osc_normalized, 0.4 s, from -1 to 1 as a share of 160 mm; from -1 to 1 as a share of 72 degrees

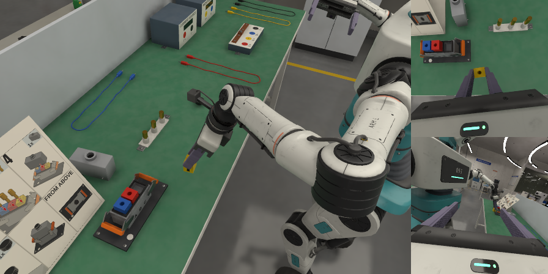R 341 -148 308, -33 94 -7, 93 33 14, 128. L 380 480 107, 36 17 -92, 43 -90 0, 33. Base. Camera 4 877 753, 45 -54 -71, -74 -67 4

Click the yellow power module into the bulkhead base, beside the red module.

[0.000, 0.000, 0.000, 0.000, 0.000, 0.000, -1.00, 0.104, 0.261, 0.100, -0.005, 0.002, 0.327, 0.66, 0.000, 0.000, 0.000]
